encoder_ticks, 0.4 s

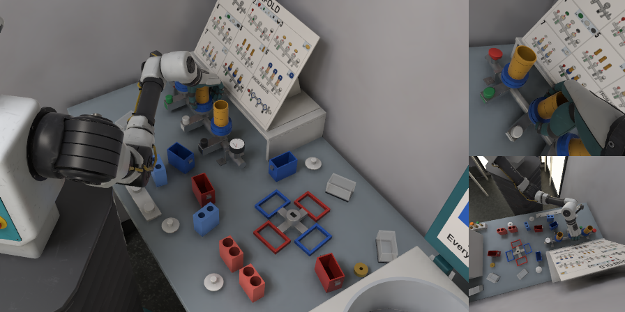R joints 32 -5 72 -22 -71 29, 608 -230 111, -1 1 -100, 89 -45 -1, 53, tips 15 14 124, 22 82 126, 4 81 126, -12 75 122, -28 77 109. Torso joints 424. Base. Camera -555 -525 1186, 66 11 -74, 17 -99 0
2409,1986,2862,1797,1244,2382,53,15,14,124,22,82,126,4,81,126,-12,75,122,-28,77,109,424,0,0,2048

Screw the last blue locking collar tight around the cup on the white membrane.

2535,1936,2591,1552,1098,2958,38,16,32,122,21,69,125,4,74,124,-12,75,122,-28,77,109,424,0,0,2048
